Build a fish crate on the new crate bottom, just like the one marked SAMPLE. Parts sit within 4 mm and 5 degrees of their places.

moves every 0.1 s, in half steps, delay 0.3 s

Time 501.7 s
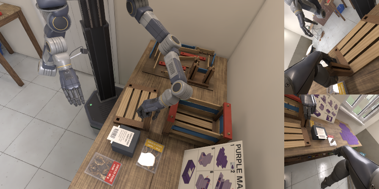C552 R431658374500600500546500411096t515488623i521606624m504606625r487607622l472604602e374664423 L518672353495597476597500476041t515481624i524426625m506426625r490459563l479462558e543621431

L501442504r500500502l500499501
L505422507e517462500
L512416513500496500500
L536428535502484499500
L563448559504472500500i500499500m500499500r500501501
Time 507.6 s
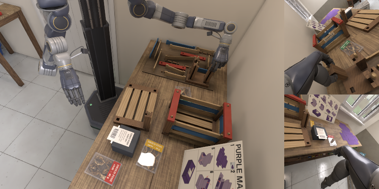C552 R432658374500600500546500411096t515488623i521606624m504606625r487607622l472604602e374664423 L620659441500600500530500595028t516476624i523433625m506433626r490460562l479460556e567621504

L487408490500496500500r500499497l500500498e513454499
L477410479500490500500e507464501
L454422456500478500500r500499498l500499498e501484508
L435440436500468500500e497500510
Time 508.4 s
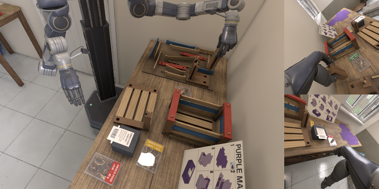C552 R432657374500600500546500411096t515488623i521606624m504606625r487607622l472604602e374664423 L607626427501600501507499600028t515477624i523433625m507434626r490459558l478459552e570610506

L411488407498456501500r499499499e513480452
L411488407498456501500e515468436
L411488407500456500500e515456419
L411488407500456500500e509454399
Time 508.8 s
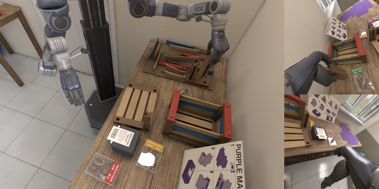C552 R432658374500600500546500411096t515488623i521606624m504606625r487607622l472604602e374664423 L588624407501600500475500597028t515477624i523433625m507434626r490458557l478459551e571608500

L409488407498456501500e499452386
L409486407498456501500e486452374
L411486408498456501500e469452364
L411488408500456500500
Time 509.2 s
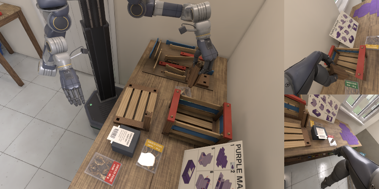C552 R432658374500600500546500411096t515488623i521606624m504606625r487607622l472604602e374664423 L568622386500600501445500583028t515477624i523433625m507434626r490458556l478459551e573598479

L411488408500456500500
L411488407498456501500
L411488407498456501500e394470370
L412490410500458500500e378474383
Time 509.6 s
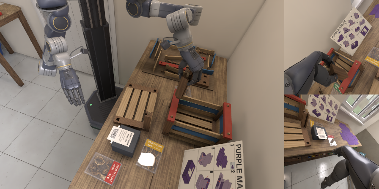C552 R431658374500600500546500411096t515488623i521606624m504606625r487607622l472604602e374664423 L549620365500600501421499561028t515477624i523433625m507434626r490458556l478459551e563590449

L421500422499462498500e376488406
L429514431499468498500e375500425
L449528449498476501500e399508448
L472546473498486501500
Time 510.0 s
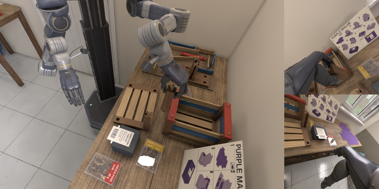C552 R431658374500600500546500411096t515488623i521606624m504606625r487607622l472604602e374664423 L531619345499600501405499532028t515477624i523433625m507434626r490458556l478459551e538585424

R501498504 L492542490
L500520500
L501504504500500500500
hold
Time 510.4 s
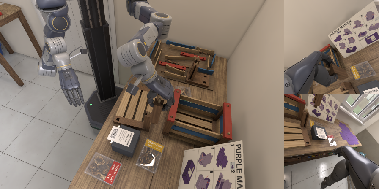C552 R431658374500600500546500411096t515488623i521606624m504606625r487607622l472604602e374664423 L523627337500600500402499520028t515477624i523433625m507434626r490458556l478459551e523588416

hold
B497498500
B489493499
B477486498
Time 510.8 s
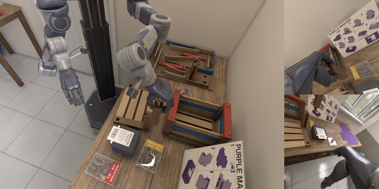C552 R431658374500600500546500411096t515488623i521606624m504606625r487607622l472604602e374664423 L523628337500600500402500520028t515477624i523433625m507434626r490458556l478459551e523588416

B465480497
B456475496
B451471495
Lt501472491i499513496m499516493r500499499 B449470495
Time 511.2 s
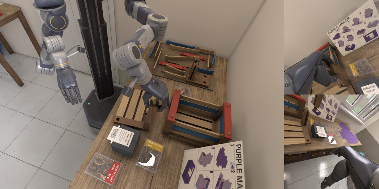C552 R423658379500600500545501411096t515488623i521606624m504606625r487607622l472604602e365664429 L514628342499600501402499521028t515477624i523433625m507434626r490458556l478459551e514588422

B450471495
L504502500 B454473496
B461476497
B470482497
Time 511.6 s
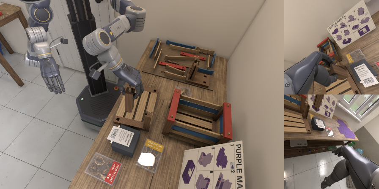C552 R398658394500600500544500410096t515488623i521606624m504606625r487607622l472604602e342664444 L489627355500600500403500522028t515477624i524433625m507433626r490457556l478458551e491588434

B481489498
hold
hold
hold
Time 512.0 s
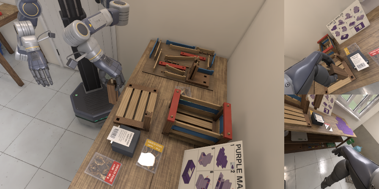C552 R383657403500600500543500410096t515488623i521606624m504606625r487607622l472604602e328664453 L474627364500600500403500523028t515477624i524434625m507433626r490457556l478458551e477589442

hold
hold
hold
hold
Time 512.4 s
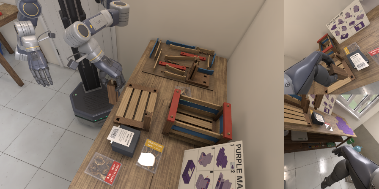C552 R385658402500600500543501410096t515488623i521606624m504606625r487607622l472604602e329664453 L476628363499600501403499523028t515477624i524433625m507433626r490457556l478458551e477589442

hold
hold
hold
L500516504
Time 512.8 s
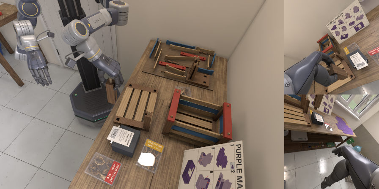C552 R384658402500600500543500410096t515488623i521606624m504606625r487607622l472604602e328664453 L475627363500600500403500523028t515477624i524434625m507433626r490457556l478458551e477588442

L501540502
L502570499
L504594499
L504604499
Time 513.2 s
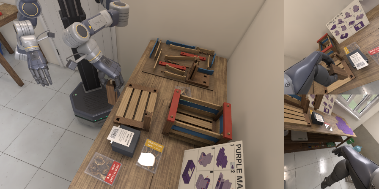C552 R384658402500600500543500410096t515488623i521606624m504606625r487607622l472604602e328664453 L475632363500600501403499523028t515477624i524434625m507433626r490457556l478458551e478591442

L504598499e496544501
L500576500
L499552503t503472491m498517492
L499526503
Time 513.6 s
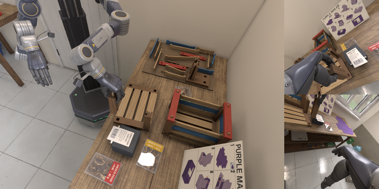C552 R384658402500600500543500410096t515488623i521606624m504606625r487607622l472604602e328664453 L476654362500600501403499523028t515477624i524434625m507433626r490457556l478458551e478602442

L501506504500502500500
hold
hold
hold
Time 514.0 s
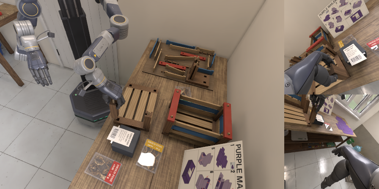C552 R384658402500600500543500410096t515488623i521606624m504606625r487607622l472604602e328664453 L475661362500600501403500524028t516477624i524433625m505434625r490457556l478458551e477605442

hold
hold
L502498506
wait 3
L510514504
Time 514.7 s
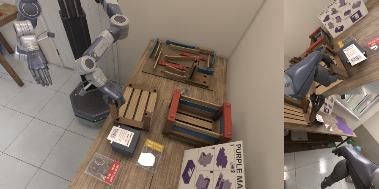C552 R384658402500600500543500410096t515488623i521606624m504606625r487607622l472604602e328664453 L476661362500600501403499524028t516477624i524433625m505434625r490457556l478458551e478605442

L520528507500502500500
L516524507t501472491m500516493
L506512504
L501506502
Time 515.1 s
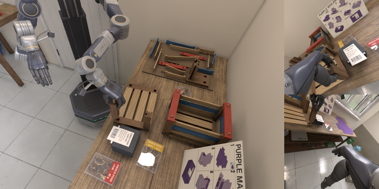C552 R384658402500600500543500410096t515488623i521606624m504606625r487607622l472604602e328664453 L477663362500600501403499524028t516477624i524433625m505434625r490457556l478458551e479607443

L499506503
L499506503
L501506504
L501504504
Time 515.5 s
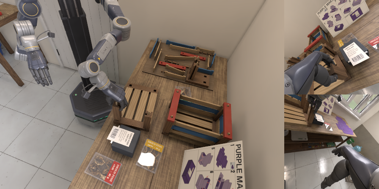C552 R384658402500600500543500410096t515488623i521606624m504606625r487607622l472604602e328664453 L478667362500600501403499525028t515477624i524433625m506434625r490457556l478458551e479609443

hold
hold
hold
hold
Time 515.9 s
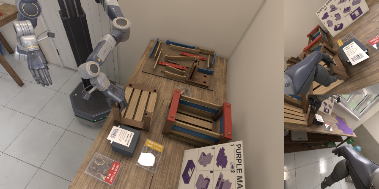C552 R384658402500600500543500410096t515488623i521606624m504606625r487607622l472604602e328664453 L478668362500600501403499525028t515477624i524433625m506434625r490457556l478458551e479609443

L499512503
L498522501501498497500
L498516501
hold
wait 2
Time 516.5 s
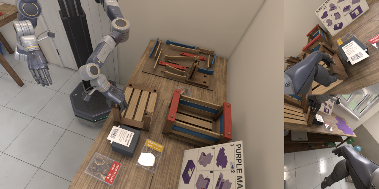C552 R384658402500600500543500410096t515488623i521606624m504606625r487607622l472604602e328664453 L478671362501600502403500524028t515477624i524433625m506434625r490457556l478458551e477611443

L501500504t500478494i499510497m500512495
Lt500493499i500503500m500504499
Lt500501500i500499500m500499500
Lt500502500i500498500m500498500
Lt500503500i500497500m500497500
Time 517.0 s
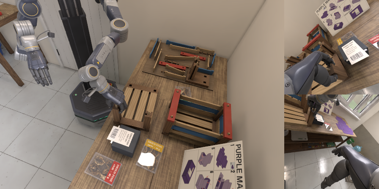C552 R384658402500600500543500410096t515488623i521606624m504606625r487607622l472604602e328664453 L478672362501600501403500524029t515477624i524434625m506434625r490457556l478458551e477611443

Lt500504500i500496500m500496500
Li500495500m500494500r500502504l500501502
Lt500501500r500501504l501502505
Lt500499500i499497500r500502507l500501504
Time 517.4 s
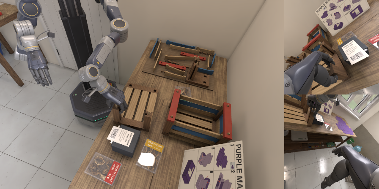C552 R384658402500600500543500410096t515488623i521606624m504606625r487607622l472604602e328664453 L478672362501600501403500524034t515480624i524431625m506431626r490457556l478458551e477611443

hold
Lr500500504l501501503
Lr500500502
Lr500500502l501501503
